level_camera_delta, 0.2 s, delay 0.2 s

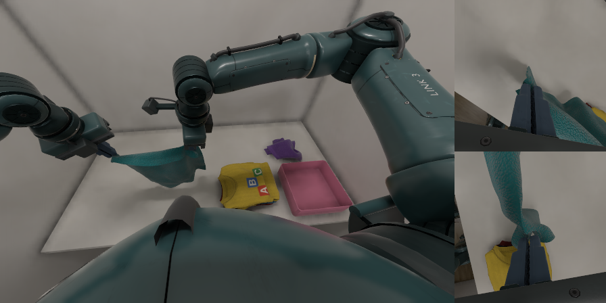R -100 321 294, -20 96 19, -20 -22 95, 2. L -326 322 268, -4 95 31, 83 -14 53, 2. Base. Head -14 50. Camera 1400, 0 77 64, 100 0 0

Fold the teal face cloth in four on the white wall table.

R501506490494517502498 L499505491500500500498
